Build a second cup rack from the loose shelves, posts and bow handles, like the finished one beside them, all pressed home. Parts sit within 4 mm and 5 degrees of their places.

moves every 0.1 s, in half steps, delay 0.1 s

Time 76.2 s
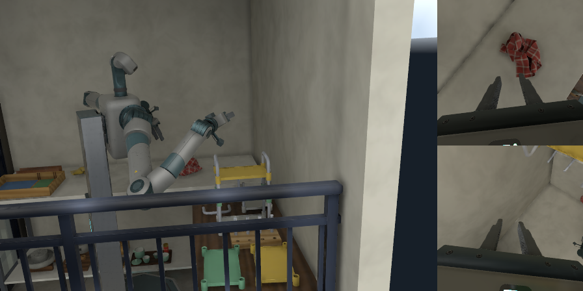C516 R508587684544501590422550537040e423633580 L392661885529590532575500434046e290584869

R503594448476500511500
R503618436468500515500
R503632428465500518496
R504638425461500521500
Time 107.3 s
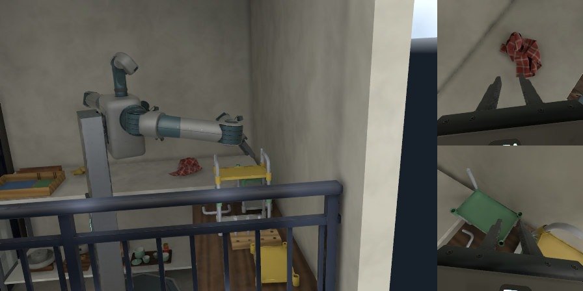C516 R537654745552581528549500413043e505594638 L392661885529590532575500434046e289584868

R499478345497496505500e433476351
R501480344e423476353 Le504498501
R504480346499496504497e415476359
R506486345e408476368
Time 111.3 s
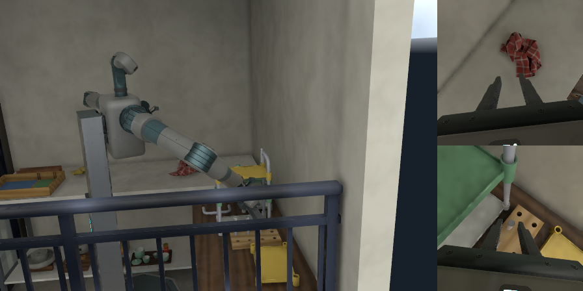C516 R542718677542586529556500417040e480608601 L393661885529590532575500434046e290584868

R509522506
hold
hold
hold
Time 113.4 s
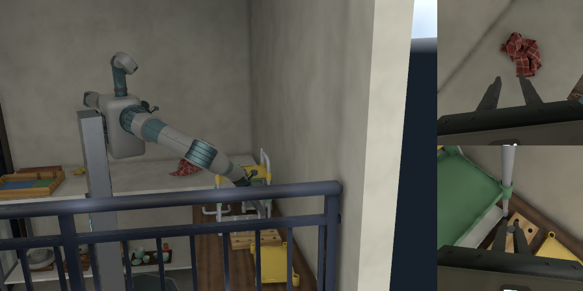C516 R544705678542586528556500417015e478602598 L392661885529590532575500434046e290584868

R501346504500494500500e475440469
R501344506500494500500
R502344510500494500500
R503344514500494500500
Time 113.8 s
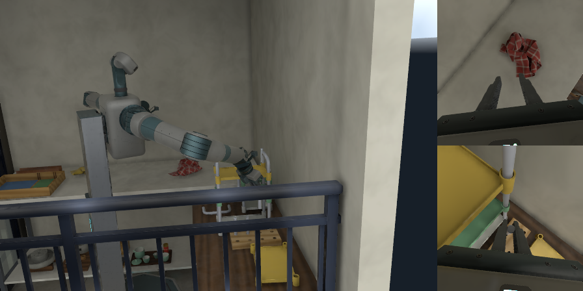C516 R545681679541586529558500419015e473592592 L392661885529590532575500434046e290584868

R502346520500494500500
R504346528500494500500
R502350538500494502500
R501356553500492500500
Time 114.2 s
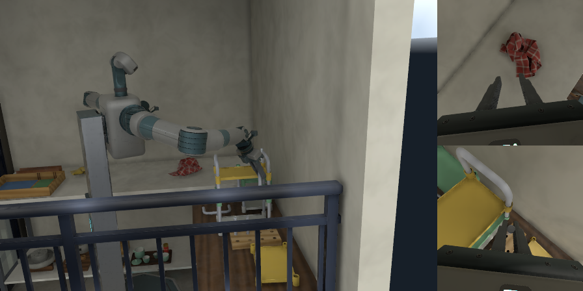C516 R545654682540586531561500421015e472586591 L392661885529590532575500434046e290584868

R497370574e546462543
R496390597500492500500
R493420620500494500500
R490454637500494500500
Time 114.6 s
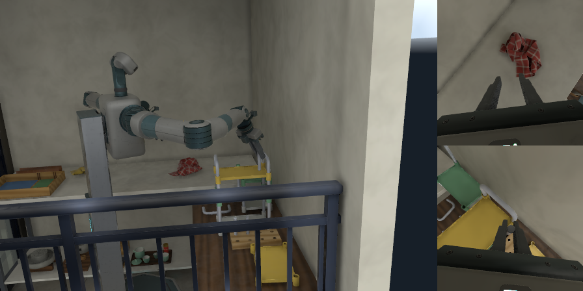C516 R546634694539586532564500423015e481580599 L392661885529590532575500434046e290584868

R486488646500494500500
R483512649500494500500
R480532647502492500500
R480544645e569506614
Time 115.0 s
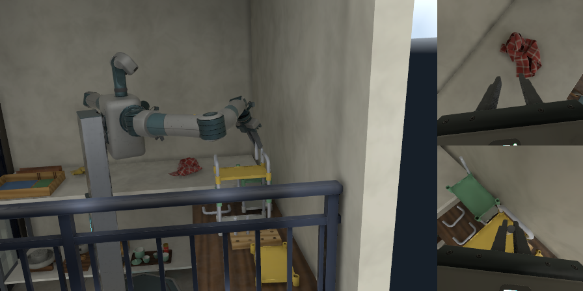C516 R544632716537587533566500425015e494579616 L392661885529590532575500434046e290584868

R477554642502492500500
R475560640
R472564637500494500500
R470564635502494500500
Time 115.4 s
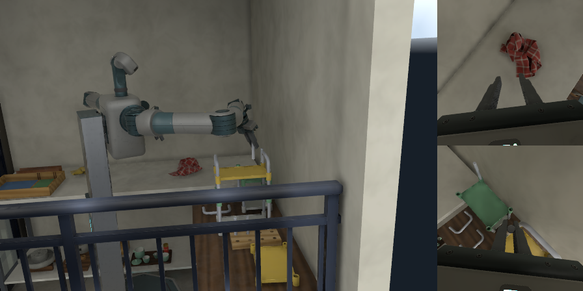C516 R541641739536587534569500428015e504581634 L392661885529590532575500434046e289584868

R463564635502492500500e539532623
R455560632
R442550631502494498500
R431540627500494498500
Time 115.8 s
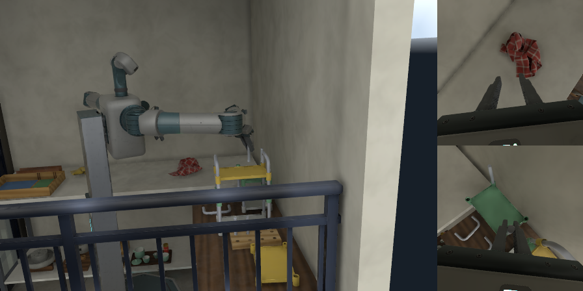C516 R537650758535587536571500430015e509585649 L392661885529590532575500434046e289584868

R423524629500494498500e514522630
R424512631502494500500e507514636
R441508635502494500500e500510641
R461512641e492514645
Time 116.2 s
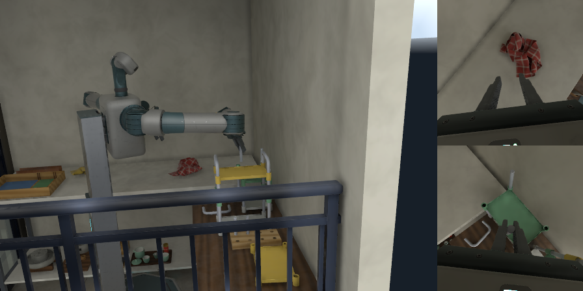C516 R527655778534586537573500432015e512589669 L392661885529590532575500434046e289584868

R484522645500496500500e484520647
R498532644500496500500e477528640
R507546629e472534627
R511558608e470542607
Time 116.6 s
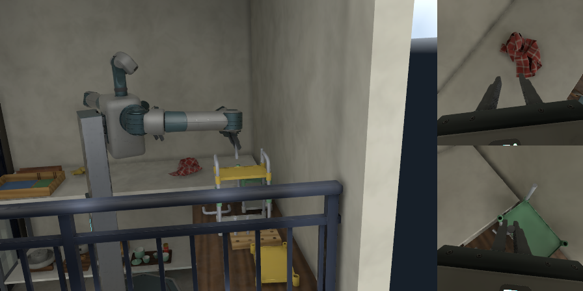C516 R522658801533587537575500434015e510591692 L392661885529590532575500434046e290584868

R509564570e475542575
R506556536
R502540510
hold
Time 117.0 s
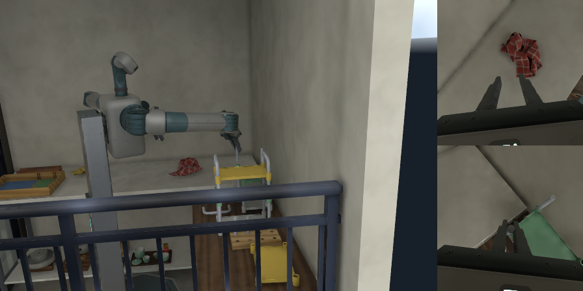C516 R524669816533587537575500434015e506598706 L392661885529590532575500434046e289584868

R501508496502500500500
R499500496
hold
hold
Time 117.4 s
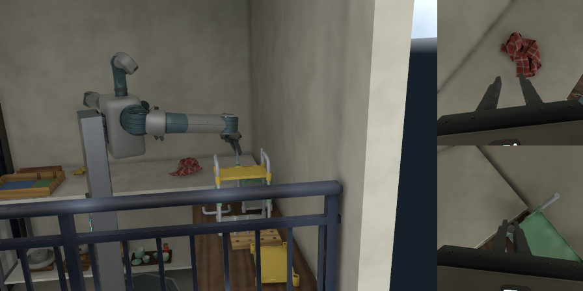C516 R524671816533586538575500434015e506599706 L392661885529590532575500434046e289584868

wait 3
R499496494
hold
hold
R499498496
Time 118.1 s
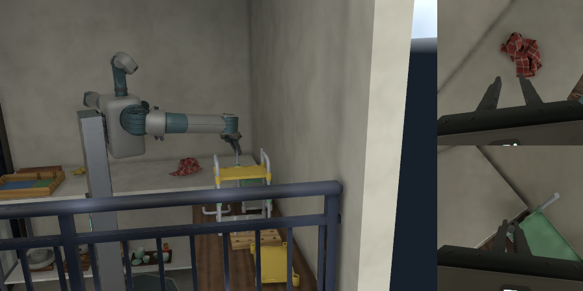C516 R524670815533586538575500434015e506599705 L392661885529590532575500434046e289584868

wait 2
R500506498
R500516498
R500524498
R500528498
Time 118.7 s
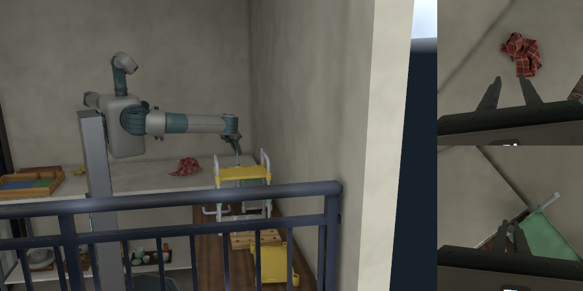C516 R524671815533586538575500434015e506600705 L392661885529590532575500434046e289584868

R500528498
R499528496
R499530496
R499528496
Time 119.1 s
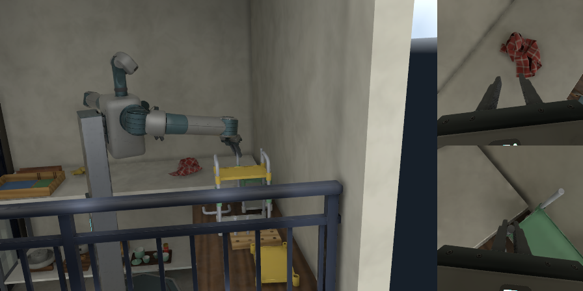C516 R524677815533586538575500434015e505603706 L392661885529590532575500434046e289584868

R499526496
R499530496
R500532498
R500532498500500500500
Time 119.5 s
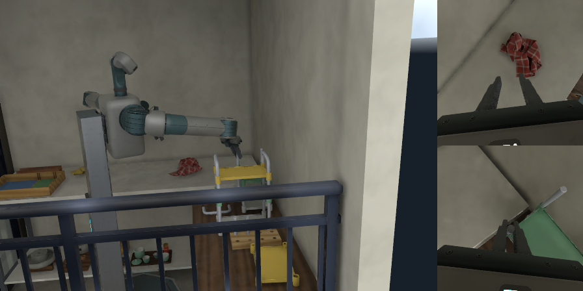C516 R524677815534586538575500434015e505604706 L392661885529590532575500434046e290584868

hold
hold
hold
R497514497
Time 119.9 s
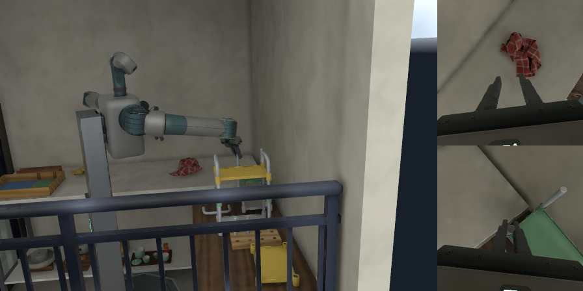C516 R525678816534585539576500434015e505604706 L392661885529590532575500434046e290584869

R497502495498500502531
R497498497
hold
hold
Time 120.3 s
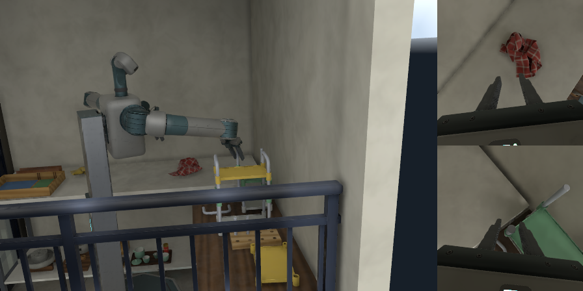C516 R525679816533586538576500434046e505605706 L393661885529590532575500434046e290584868

hold
hold
hold
hold
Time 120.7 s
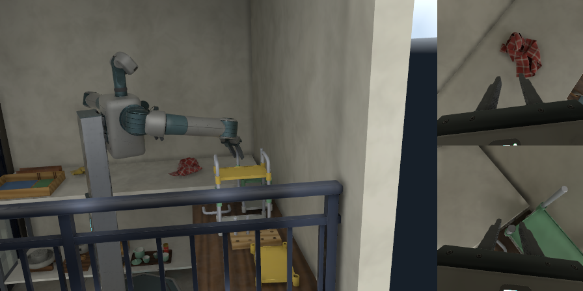C516 R524678815533586538576500434046e505604706 L392661885529590532575500434046e289584868

hold
R499498496
hold
R499494494
R494484491
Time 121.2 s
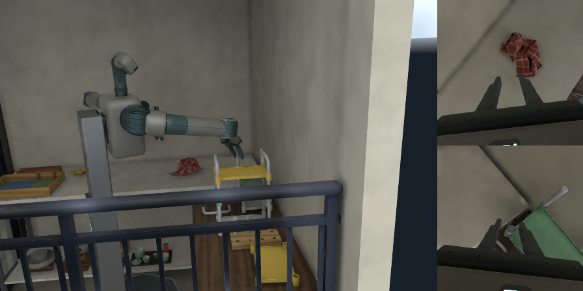C516 R524678815533586538576500434046e505604705 L392661885529590532575500434046e289584868

R488466482
R477436468e514458479
R469410451500502500500
R474394428
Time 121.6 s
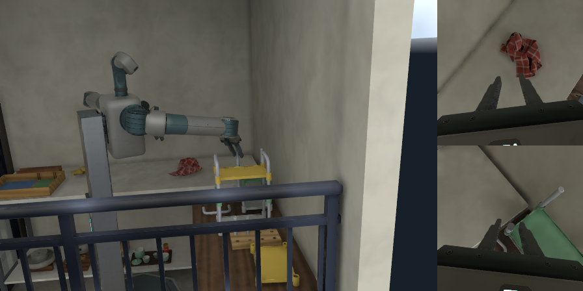C516 R523672813533586539575500434046e507599702 L392661885529590532575500434046e289584868

R488394406498506500500
R506402386498506500500
R516414374498508502500e520444391
R522428362498508502500e516450374
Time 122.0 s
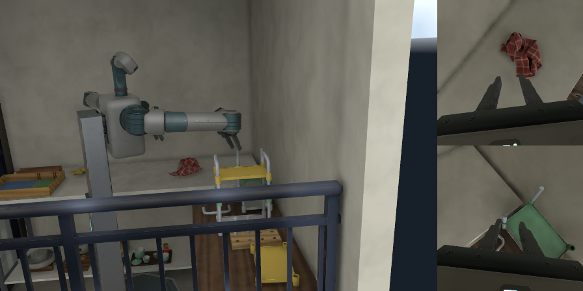C516 R520658802535586538574500433046e510592692 L392661885529590532575500434046e289584868

R520446355498508502500e509460369
R517464349498508502500e501474363
R510484345498510502500e495488362
R507502343498510502500e486500360
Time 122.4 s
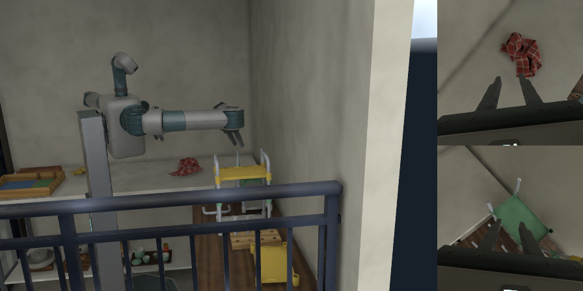C516 R524648777535586536571500429046e511584666 L392661885529590532575500434046e289584868

R503514344498510502497e480506357
R506522345
R508524345498506500500
R514522346
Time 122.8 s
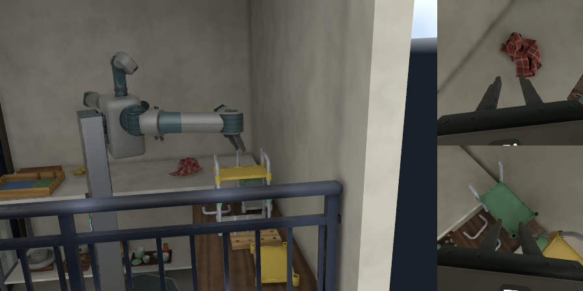C516 R525649757536587534568501426043e509585649 L392661885529590532575500434046e289584868

R520514346e444502354
R529504349498502500500e435496358 Le505496503
R535496349e428492364
R542488352e423490369
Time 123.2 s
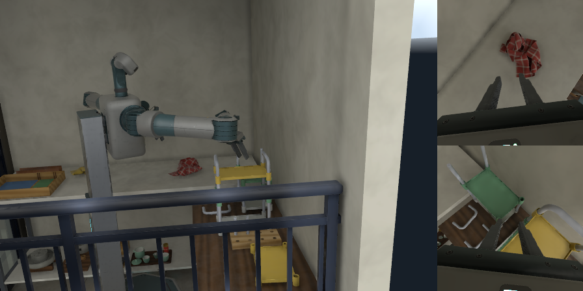C516 R528652730537587533566500425043e497586621 L392661885529590532575500434046e289584868

R544488352500500500497e416492377
R546488351e415492387
R544490352
R540500352
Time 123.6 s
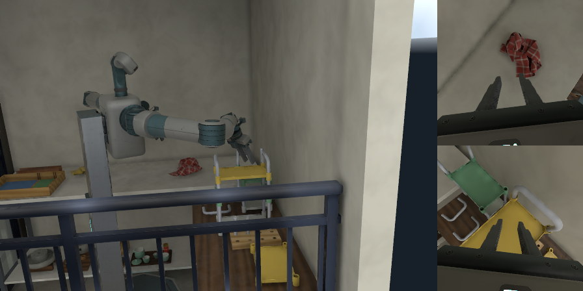C516 R535650707537587533566500425040e484585602 L392661885529590532575500434046e290584868

R532514354
R515542362
R498568374
R476594397
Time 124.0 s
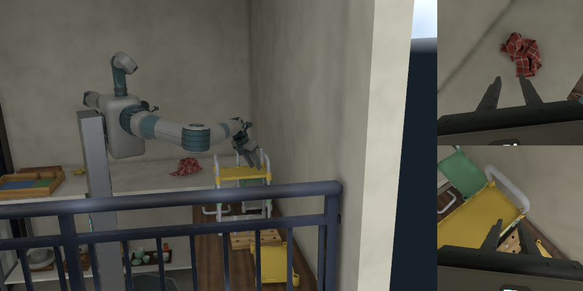C516 R539654685537587533566500425040e470586589 L392661885529590532575500434046e290584868

R460612419
R449626441
R442632459
R437636473
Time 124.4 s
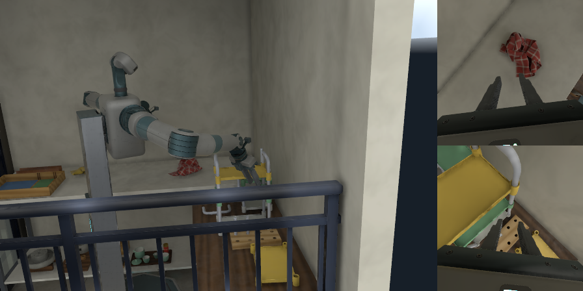C516 R535668673537587533566500425040e463588584 L392661885529590532575500434046e290584869

R437636483
R441636492
R449632501e532532524
R464612506
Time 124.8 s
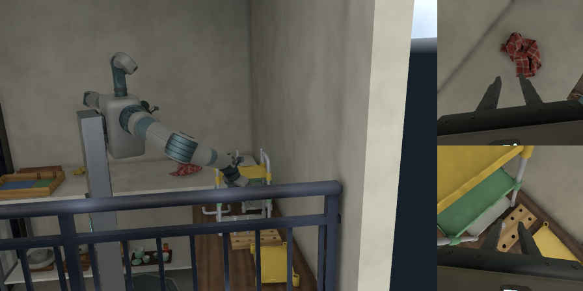C516 R525693670537587533566500425040e463593584 L392661885529590532575500434046e290584869

R480582510
R491548506
hold
R498506500
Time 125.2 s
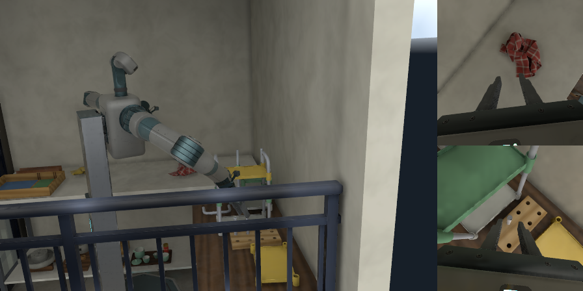C516 R522706671537587533566500425040e467597588 L393661885529590532575500434046e290584869

hold
hold
hold
hold
hold
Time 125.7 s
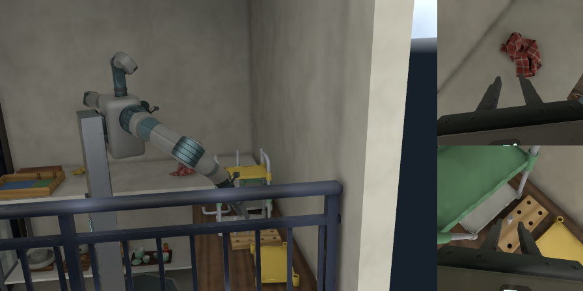C516 R522706671537587533566500425040e467597588 L392661885529590532575500434046e290584869

R500500500
R500500502
hold
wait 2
R498498498
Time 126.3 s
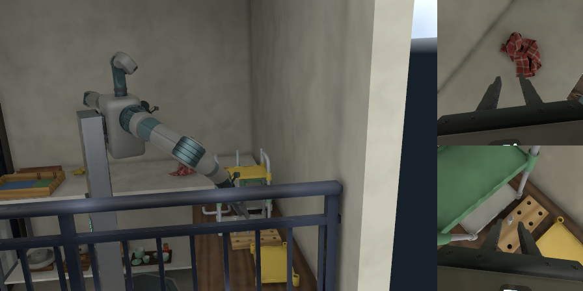C516 R522706672537587533566500425040e468597588 L392661885529590532575500434046e290584869

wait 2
R500508502
R506520507
R516540515
R523558524
R528568527
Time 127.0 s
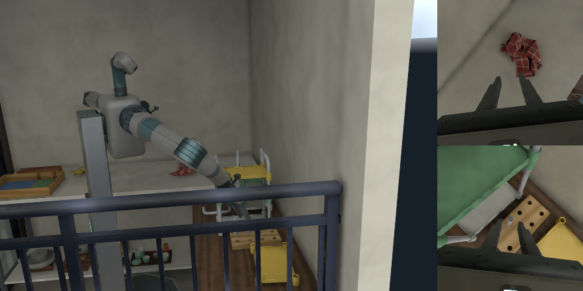C516 R524711673537587533566500425040e471600591 L392661885529590532575500434046e290584869

R526568527
R521556520
R516540515
R508524509
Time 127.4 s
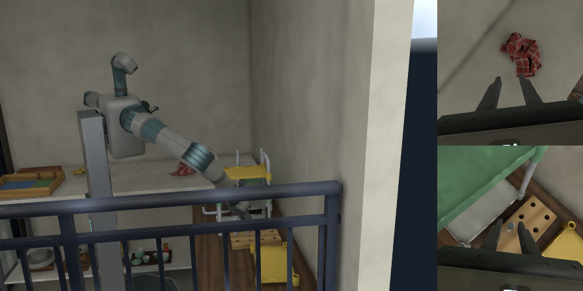C516 R528721677537587533566500425040e476606597 L393661885529590532575500434046e290584869

hold
hold
hold
hold
R498498498498500500460
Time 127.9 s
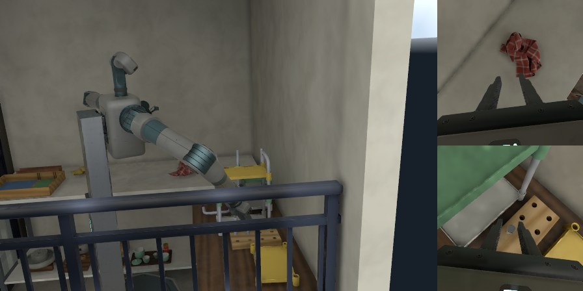C516 R528723678537587533566500425040e477608598 L392661885529590532575500434046e290584868

hold
hold
hold
R500498500
hold
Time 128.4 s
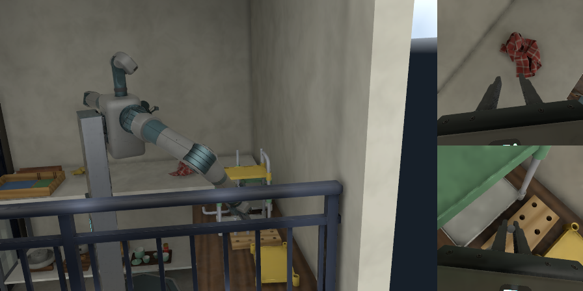C516 R528723678537587532566500425015e477607598 L392661885529590532575500434046e290584868

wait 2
R498482498
R498464498e498478492
R500434498e492460481
R502410500e486450474
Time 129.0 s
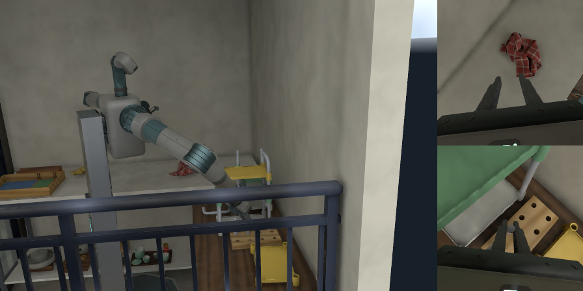C516 R528721678537587532566499425015e477606598 L392661885529590532575500434046e290584868

R518390498e484444473
R537378500e484444475
R560374502500502502500e493450485
R576376502502506502500e501458496
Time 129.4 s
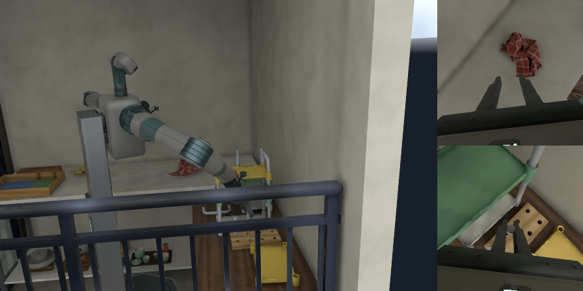C516 R532703677537587532566499425015e474596593 L392661885529590532575500434046e290584868

R589382504502512500500e511462506
R597386504500520500500
R602388507500524498500
R603388511500528500500
